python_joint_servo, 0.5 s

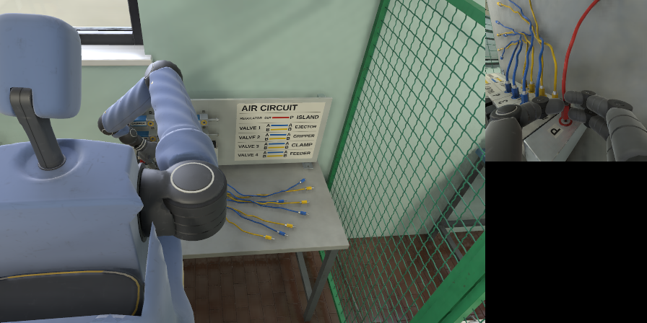R joints 89 -7 -142 66 -76 4 74, 842 -110 99, 9 -61 -79, 2 79 -61, 2, tips 0 -14 158, 15 6 161, -15 14 161. Torso joints 914. Base. Camera -428 -253 1289, 73 -11 -68, -11 -99 5
arm.servo_j([1.558, -0.122, -2.485, 1.157, -1.328, 0.070, 1.295])
arm.gripper.move(0.002)
arm.move_thumb(0.000, -0.014, 0.158)
arm.move_index(0.015, 0.006, 0.161)
arm.move_middle(-0.015, 0.014, 0.161)
torso.move(0.914)
base.move(0.000, 0.000, 0.000)

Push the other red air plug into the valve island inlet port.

arm.servo_j([1.545, -0.134, -2.494, 1.095, -1.326, 0.084, 1.252])
arm.gripper.move(0.000)
arm.move_thumb(0.000, 0.003, 0.146)
arm.move_index(0.015, -0.011, 0.150)
arm.move_middle(-0.015, -0.004, 0.151)
